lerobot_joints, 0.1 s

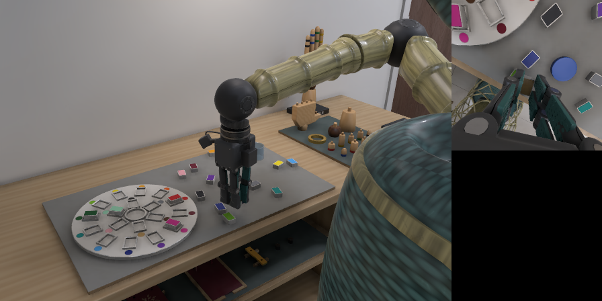R joints 108 29 81 125 104 81 73, 527 37 67, 0 0 -100, 36 -93 0, 20. Torso joints 472. Camera -166 452 578, 78 -44 -44, -49 -87 0
{"j1.pos": 108.4, "j2.pos": 28.6, "j3.pos": 81.1, "j4.pos": 124.5, "j5.pos": 103.5, "j6.pos": 81.1, "j7.pos": 72.7, "grip.pos": 18, "t1.pos": 471.8}

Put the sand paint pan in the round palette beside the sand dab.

{"j1.pos": 108.4, "j2.pos": 22.6, "j3.pos": 81.6, "j4.pos": 119.4, "j5.pos": 104.3, "j6.pos": 80.6, "j7.pos": 80.6, "grip.pos": 14, "t1.pos": 472.4}
